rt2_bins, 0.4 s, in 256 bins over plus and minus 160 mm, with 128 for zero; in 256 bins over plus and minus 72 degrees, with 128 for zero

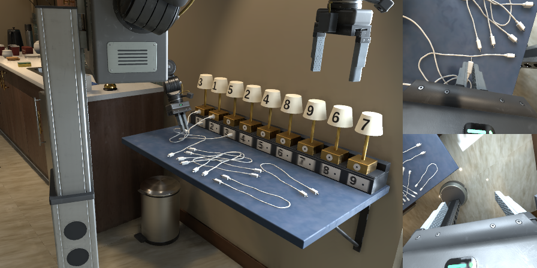R 418 -434 491, 0 0 -100, 0 -100 0, 110. L 386 452 80, 18 -42 -89, -92 -40 0, 12. Base. Camera -110 -1039 604, 34 88 -33, 94 -35 3

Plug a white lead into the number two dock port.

0 128 128 128 128 128 128 0 149 140 134 127 128 157 255 128 128 128
